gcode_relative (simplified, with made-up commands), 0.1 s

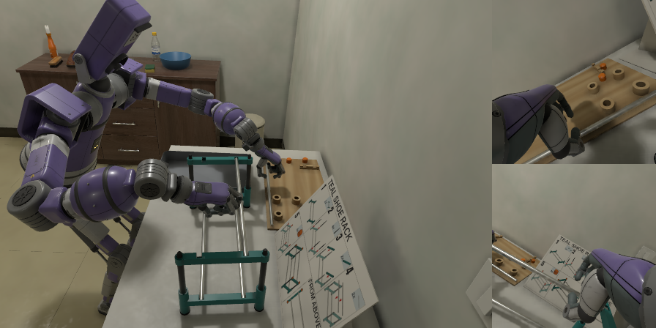R 630 -336 248, 32 23 -92, 89 25 37, 15, tips 18 26 107, 18 68 108, 6 43 74, -10 40 66. L 698 100 58, 3 -14 -99, -98 -19 0, 12, tips 18 -28 107, 18 -66 108, 6 -43 74, -10 -40 66. Base. Camera 780 -963 830, -14 82 -56, 98 20 4

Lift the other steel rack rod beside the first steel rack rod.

T1 G91 G1 X0.0 Y0.0 Z0.0 A0.0 B0.0 C0.0 S15.0
T2 G91 G1 X0.0 Y0.0 Z-6.5 A0.0 B0.0 C0.0 S11.7
